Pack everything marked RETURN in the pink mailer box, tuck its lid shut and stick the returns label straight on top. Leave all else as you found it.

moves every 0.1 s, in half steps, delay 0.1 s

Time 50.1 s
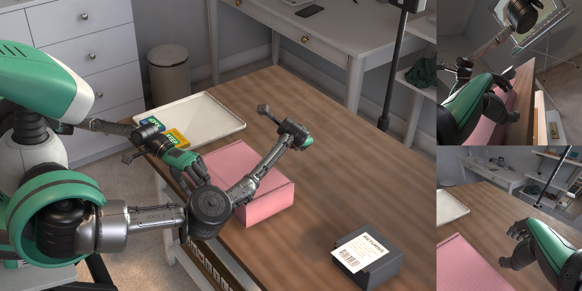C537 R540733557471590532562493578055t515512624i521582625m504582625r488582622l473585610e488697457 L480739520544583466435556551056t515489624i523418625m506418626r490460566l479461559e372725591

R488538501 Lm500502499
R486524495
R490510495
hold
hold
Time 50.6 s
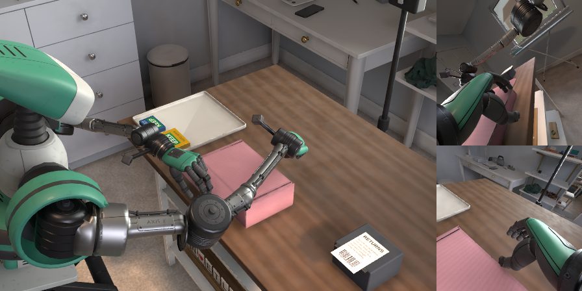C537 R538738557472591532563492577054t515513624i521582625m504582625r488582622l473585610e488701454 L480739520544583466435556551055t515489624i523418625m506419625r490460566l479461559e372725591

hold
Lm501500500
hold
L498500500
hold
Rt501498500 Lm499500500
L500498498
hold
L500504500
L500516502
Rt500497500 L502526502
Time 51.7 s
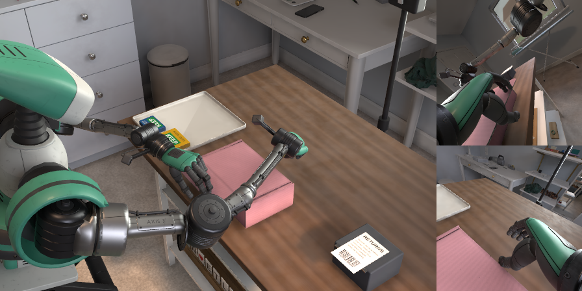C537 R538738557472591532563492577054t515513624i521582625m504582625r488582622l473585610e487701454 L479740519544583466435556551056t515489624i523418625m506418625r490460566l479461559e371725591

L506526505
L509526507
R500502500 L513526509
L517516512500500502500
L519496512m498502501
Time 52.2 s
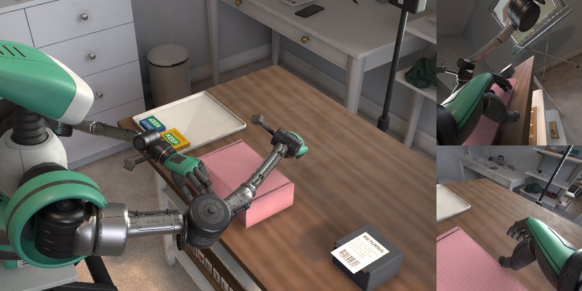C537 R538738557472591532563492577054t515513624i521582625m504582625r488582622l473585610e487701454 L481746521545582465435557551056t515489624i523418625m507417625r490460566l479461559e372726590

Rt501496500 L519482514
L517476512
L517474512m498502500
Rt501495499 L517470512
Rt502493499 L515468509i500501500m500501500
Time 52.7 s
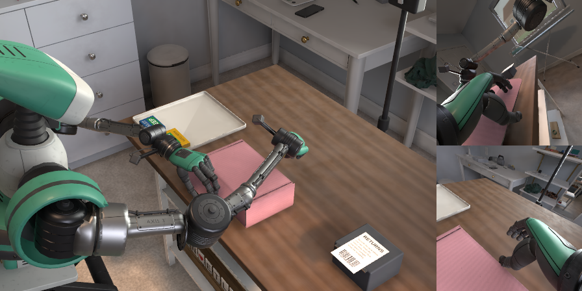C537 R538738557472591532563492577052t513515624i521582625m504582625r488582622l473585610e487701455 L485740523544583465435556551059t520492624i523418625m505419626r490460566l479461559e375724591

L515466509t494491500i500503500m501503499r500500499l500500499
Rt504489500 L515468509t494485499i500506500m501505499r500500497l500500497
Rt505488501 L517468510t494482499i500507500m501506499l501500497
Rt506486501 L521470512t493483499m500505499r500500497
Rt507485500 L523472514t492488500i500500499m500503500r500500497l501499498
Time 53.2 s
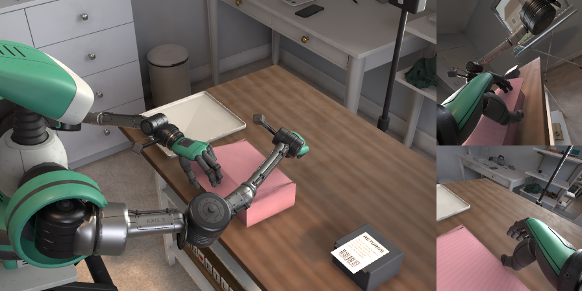C537 R539738557472591532562492578049t511518624i521582625m504582625r488582622l473585610e487701455 L487732525544583465434556550050t524488624i523424625m507421625r490460563l479461557e378722592

Rt508483500 L525476514506502499500t491492500i500497500m499502500l500500498
Rt509482500 L527482514512498499500t491495500i500496500m499501500r500500497l500500498
Rt510480500 L527492512520492498500t490495500i500497501m499501501r500499498l500499498
Rt511479499 L523504510528488498500t490496500i500498500m499501501l500499499
Rt511479499 L519506510530484497500t493497500i500498500m499500502r500499501l500500501
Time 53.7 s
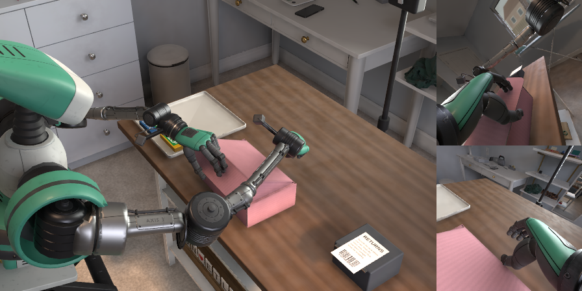C537 R539738557472591532562492578051t513516624i521582625m504582625r488582622l473585610e487701455 L491727527548584475434554553053t522488625i524421626m508420624r490459559l479460554e383721592

Rt508481498 L517504508530480497500t495499500r500500502l500500502
R494492497t506484498 L515504507529476494500t499503500i500498500m498497501r499500504l500500504
R492474495t505487498e508488481 L516502505529476494500i500498500m498496501r499500504l500500503
R487462491502502500500t503488498 L514500505524478502500m498496501l500500503
R475460486t502490499 L510494503519482518500m497496502r500500502
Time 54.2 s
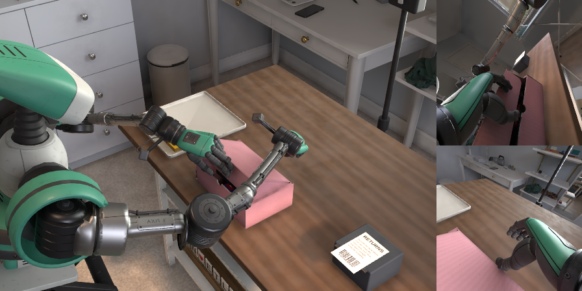C537 R537735557472591532563492578059t520507624i521582625m504582625r488582622l473585610e489699452 L495728529553584506427542553053t515487624i524419625m508419624r490459563l478460557e390724588

R466464477t501491499 L504492500514484527500r500500502
R460470474t499493499 L502494496514486529500m497497501l500501501
R458478474t497495499 L500502496510490523500r500501501
R458484474t497497499 L494510495505494512500l501501501
R462492477t496497500 L490518497m498498500
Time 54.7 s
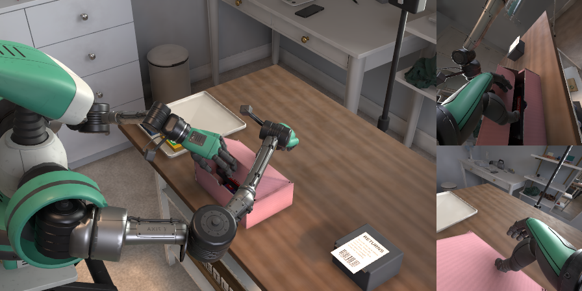C537 R528726551472590533563491577059t520507623i521582625m504582625r488582622l473585610e491698439 L494727528535592520415521549055t515488624i524418625m506418626r490460566l478461559e401721584

R468502479t497497500 L486524495
R475512484t497497500e500500472 L487526493e490506503
R481518488t497496499 L487524493
R487516493 L490516497m499500500
Rt497492500 L494508499
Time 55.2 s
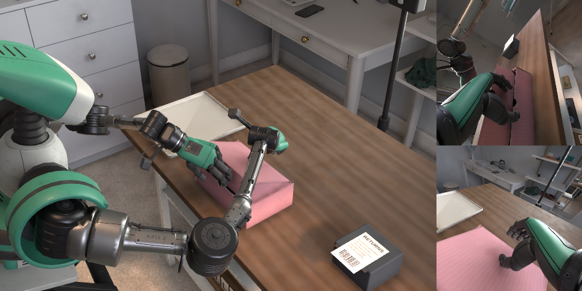C537 R522727547472590533563492577049t516517622i521582625m504582625r488582622l473584610e491699433 L490734525533592521415520549055t515488624i524418625m505417626r490460566l479461560e398723585

R496508498t498490501
hold
Lm500499500
Rt499490501
R496508498 L496494502500498502500
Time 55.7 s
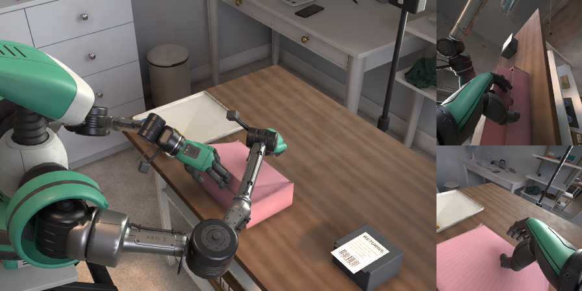C537 R521727547472590533563492577049t515517622i521582625m504582625r488582622l473585610e491699433 L489735525533592521415520548055t515488624i524418625m506418625r490460566l479461560e398723585

R496510498t499490501 L484490499498496504500
R496514498t500490501 L474488496497496506500
R496516498 L470490493497496506500
R501498486500502496500t500495501 L478476496497496512500m501501500
R513466467503508488500 L490452501494498524500
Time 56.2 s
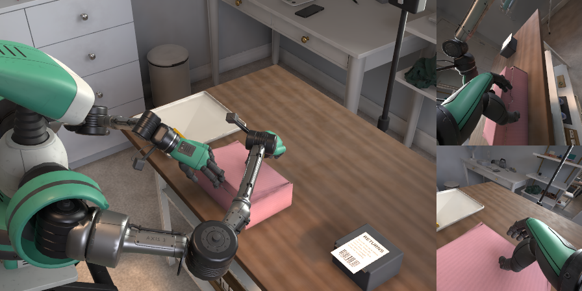C537 R521730546472590532563492577056t516511623i521582625m504582625r488582622l473585610e491700431 L483732524528594520412516545055t515488624i524418625m506417625r490460566l479461560e399722585

R525446448504512480500t499504501i500494500m500494500r500494500l500496500 L505438506491498533500
R526452432504516474500t500512501i500489500m500489500r500489500l500490500 L517438510491500535500
R525470422506518472500t500514501i500489500m500489500r500489500l500490500 L533452517491502535500
R521482418506518472500t500512500i500495500m500495500r500495500l500492500 L548472528493502536500
R519490415505518470500t500501500i500498500r500497500 L552500531493500532500
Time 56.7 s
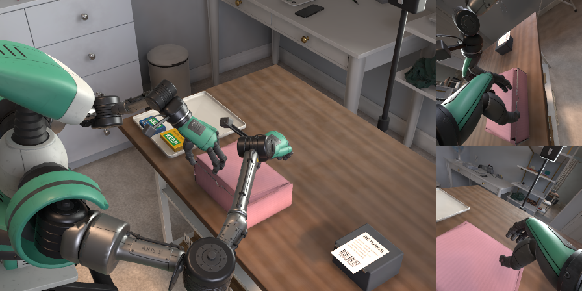C537 R528720529496592539570475567036t515520625i521571626m504571625r488572622l473575610e488697411 L487718527498599512411493545055t515488624i524418625m507418625r490460566l479461560e415711580

R520492413505518470500t500504499i500495499m500497499e465490415 L542528526494500524500
R520494409504518472500t500502500i500498500m499498500e461488418 L527546518497502514500
R520496405504518472500t500505499i500498499e455486420 L511554509
R522500404504516474500t500500501i500502500 L502554502
R527500402504514478500t500500501 L500542500
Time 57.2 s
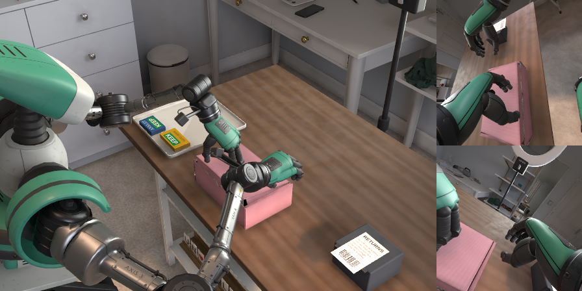C537 R534718505528587541570452553028t515525624i521568625m504569625r488570622l473572610e476694389 L494728532483598509413481546055t515488624i524418625m507418625r490460566l479461560e417712577

R529504402504512480500 L500534500
R530506404502510482500 L500526500
R532508404501510486500 L498520500
R532512404501508490500
R534514405501506490500t500500499 L498510502
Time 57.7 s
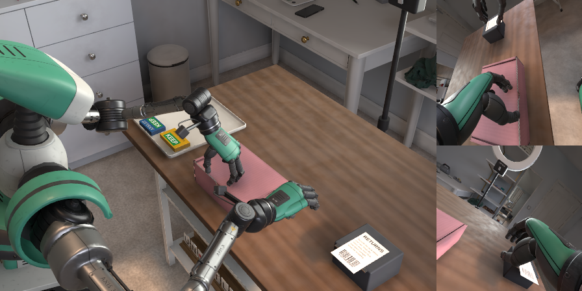C537 R543719478547579539566440544030t515524625i521569625m504569625r488570622l473572610e462685374 L495734532484598509413482546054t515488624i523419625m506419625r490460566l479461560e415715578

R534514405501506492500 Lm500499501
R534514405503506492500 Lm500498501
R534512405503506492500
R526510428501504494500 Li501498501
R513506465
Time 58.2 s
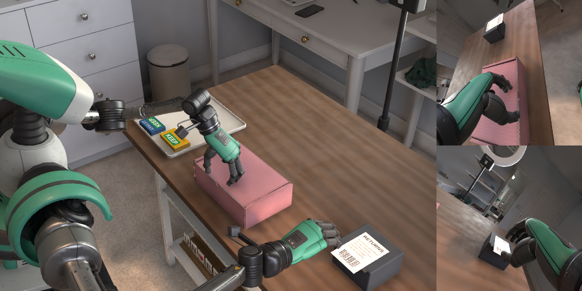C537 R552722452555575538564434539030t515524624i521569625m504569625r488570622l473572610e453678368 L495734532485598508413483546054t515488624i523419625m506419625r490460566l479461560e415715578

hold
Li501498500m499497501
hold
Li501498500
R504504502500500498500 L500506502
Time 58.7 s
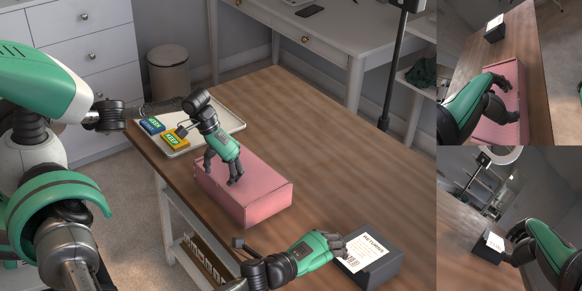C537 R553723450555574537563433539030t515524624i521569625m504569625r488570622l473572610e452678368 L495734532485599508413483546054t515488624i524419625m506419625r490460566l479461560e415715578

R510520505505502490500 L500482504
R517536512509502485500 L499456506i501498500m500497501
R521542518514500479500 L504442526t500505500i500495500m500495500
R523546518514500477500 L507450561t500508500i499493500m501494499
R522540522512500483500 L508462589t500507500i499495500
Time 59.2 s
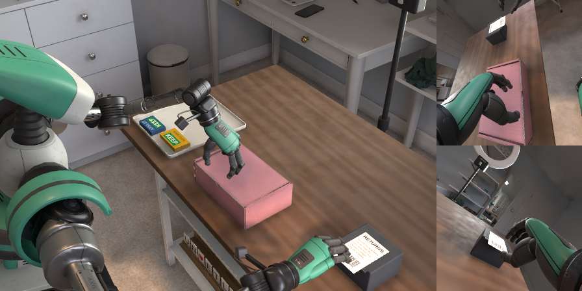C537 R558730452565564542554423533030t515524624i521569625m504569625r488570622l473572610e459685372 L495725537484598509413481546061t515490624i525414626m506414626r490460566l479461560e416710580

R524524522507500491500 L511474603
R527512518502500496500 L513480608500498500500
R527504516e523508518 L511482607
R521502514 L507486583
L503492540
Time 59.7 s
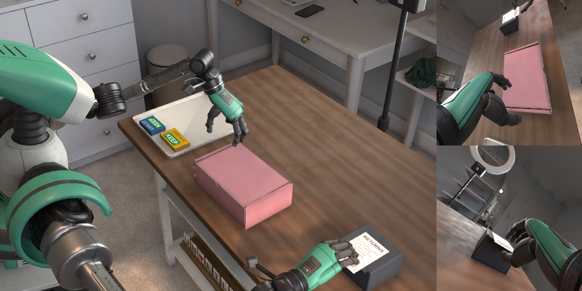C537 R565735458568557545549418530030t515524624i521569625m504569625r488570622l473572610e466690378 L498719564484598508413482545070t515496624i524411626m507410625r490460566l479461560e413704585

hold
R500498498
Rt500504500i500496500m500495500r500494500l500496499
hold
Rm500495500r500494500l500495500
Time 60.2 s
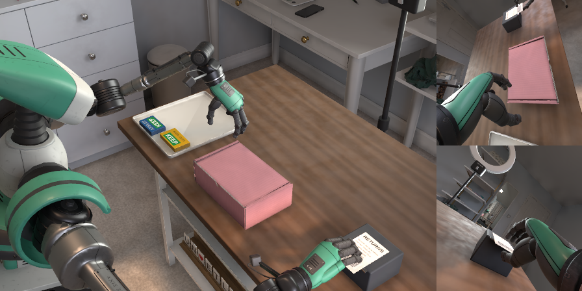C537 R566735458568558545549418530026t515526624i521568625m504567626r488567622l473570609e467690378 L498718567484598509413482545070t515496624i524411626m507410625r490460566l479461560e413704586

Rt500503500i500496500m500494499r500494500l500495500
Rt500503501m500495500r500494500
Rt500503500i500496500m500495500r500494500l500495500
Rt500504500i500496500m500495500r500494500l500495500 L500500500
Rt500505500i500496500m500495500r500494500
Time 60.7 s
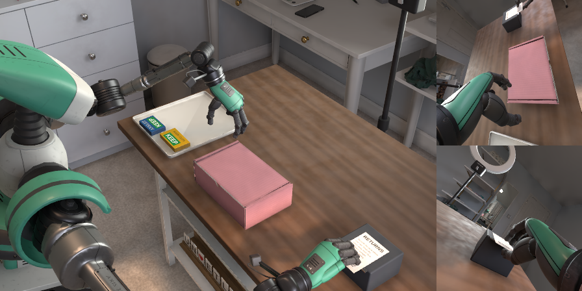C537 R566735458568558545549418530014t515531624i521562625m504559625r488558622l473563609e467690378 L498718567484598509413481545070t515496624i524411626m507410625r490460566l479461560e413704586

Rt500505500i500496500m500495500r500494500l500495500
Rt500505500i500496500m500495500l500495500
Rt500505500i500496500m500495500l500495500
Rt500505500i500496500l500496500
Rt500500499i500496500m501500499
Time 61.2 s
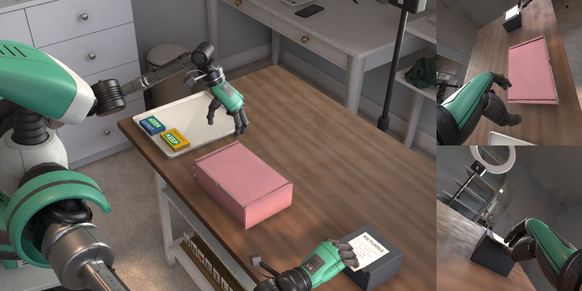C537 R566735458568558545549418530002t515537625i521556625m503552626r487551622l472555609e467690378 L498718567484598509413482545070t515496624i524411626m507410625r490460566l479461560e413704586

Rt500500499i500495500m501500499
Rt500506499i500499500m501497499r500496499l500496500
Rt501512497i500498498m500495499l500496500
Rt501517495i499496497m500494498r500498499
Rt501517494i499495497r501496498
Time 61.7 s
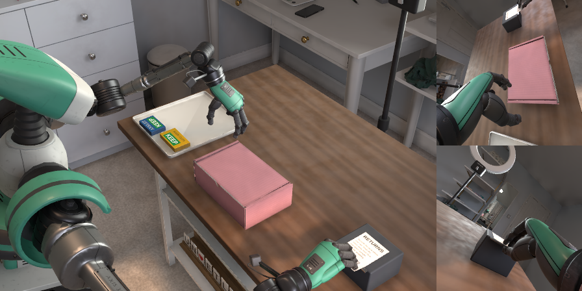C537 R566734458569557545549418530000t515538625i521552625m504552626r487551622l472550609e466690378 L498718567484598509413482545070t515496624i524411626m507410625r490460566l479461560e413704586

Rm500493497
Rt502515495
Ri500496499m501493497
hold
Rt502514495
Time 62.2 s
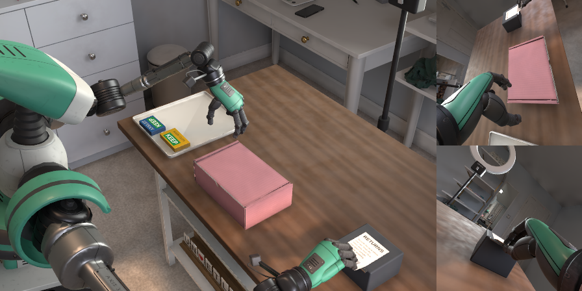C537 R566734458569557545549418530000t515540624i520552624m504552626r487551622l472549609e466690378 L498718567484598509413482545070t515496624i524411626m507410625r490460566l479461560e413704586

R502494500
R506480503
R510464505
R509452507
R507440507
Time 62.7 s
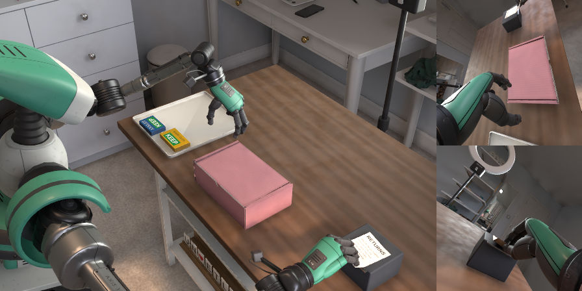C537 R567729459568558545549418530000t516541624i521553625m504551626r488547621l472549609e466688377 L498718567484598509413481545070t515496624i524411626m507410625r490460566l479461560e413704586

R508426505i500493497
R499418510
R482416523
R462434543
R446464566500498498500
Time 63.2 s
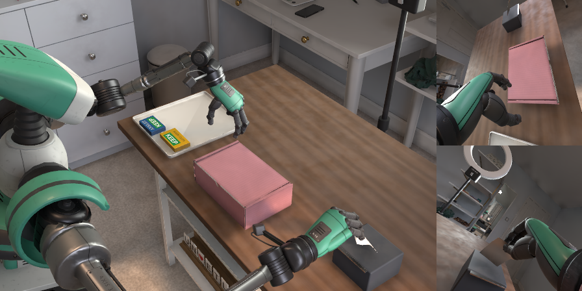C537 R565709463568558545549418530000t516541624i521553625m504551626r488547620l472549609e463685375 L498718567484598509413481545070t515496624i524411626m507410625r490460566l479461560e413704586

R437490581 L500500500
R434500585
R434500585
R432498584502498500500e532506527
R432498584e539506538
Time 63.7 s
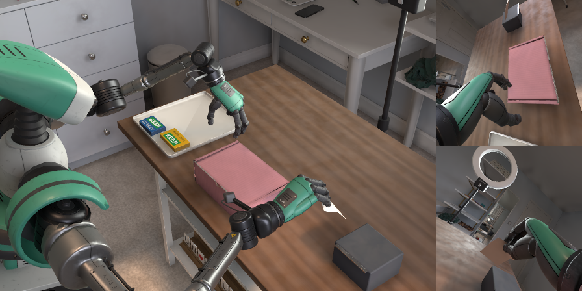C537 R548707485568557545549418530000t516541624i521553625m504551626r488547620l472549609e469687380 L498718567484598509413481545070t515496624i524411626m507410625r490460566l479461560e413704586

R434498585500498500500
R434500585
R434500585
R434500585e546518568
R434498585500498500500e544516576
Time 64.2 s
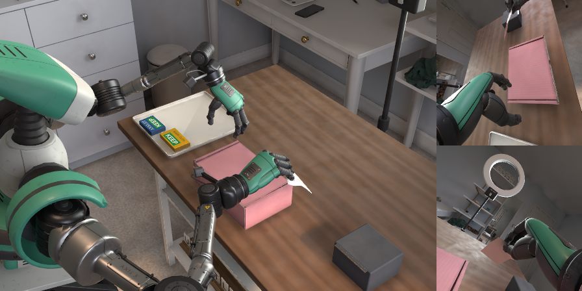C537 R530707508568557546549418531000t516541624i521553625m504551626r488547620l472549609e481691395 L498718567484598509413481545070t515496624i524411626m507410625r490460566l479461560e413704586

R432498584e541516584
R432500584500498500500t500512496i499494498e536518591
R434498585e532518597
R434498585e523518602
R446510566e513520583
